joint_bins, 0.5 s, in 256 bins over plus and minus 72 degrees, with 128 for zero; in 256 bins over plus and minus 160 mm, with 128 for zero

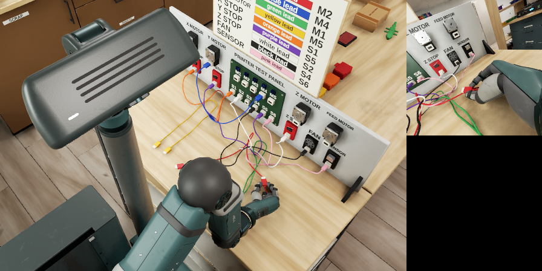R joints -92 43 131 -65 76, 2 557 22, -61 69 -39, 75 66 0, 2, tips 16 35 124, 17 60 126, 7 44 66. Torso joints 612. Base. Camera 296 26 1009, -45 42 -78, 69 73 -1

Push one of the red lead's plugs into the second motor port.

124 113 131 141 128 0 128 128 129 128 129 129 128 129 126 128 128 128 128
